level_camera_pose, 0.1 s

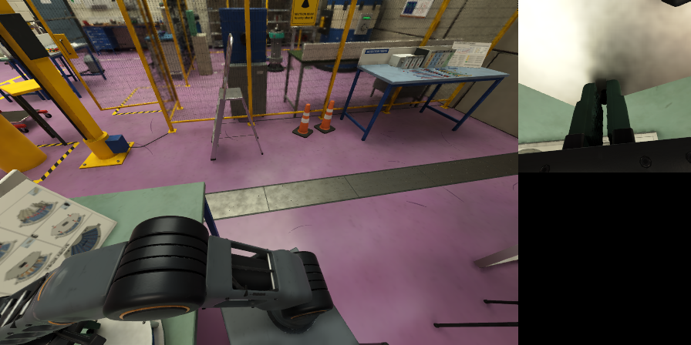R -417 567 25, 0 100 0, -4 0 -100, 9. Base. Camera 675, 0 71 71, 100 0 0
R396642256500600500496500400009 B500500500

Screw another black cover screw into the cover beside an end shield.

R396643256499600500496500400000
